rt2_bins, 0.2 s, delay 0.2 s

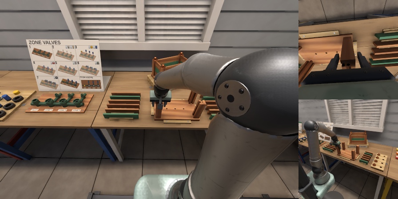R 470 96 947, 25 0 -97, 1 100 0, 58. Base. Camera 14 151 1446, 71 1 -71, 1 -100 0

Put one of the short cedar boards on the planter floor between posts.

0 128 127 138 128 128 128 121 128 128 128
